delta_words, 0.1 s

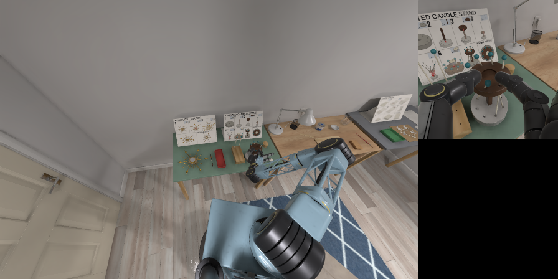R 401 1002 647, 33 26 91, 93 6 -35, 22, tips 0 -24 176, 30 125 157, 0 22 178, -30 124 157. Base. Camera 2011, 0 79 61, 100 0 0

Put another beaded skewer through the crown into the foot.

R left 21 up 16 away 18 tipnear 3 ccw 3 open 2t500499500i500499501m500501500r500500500 B500500500
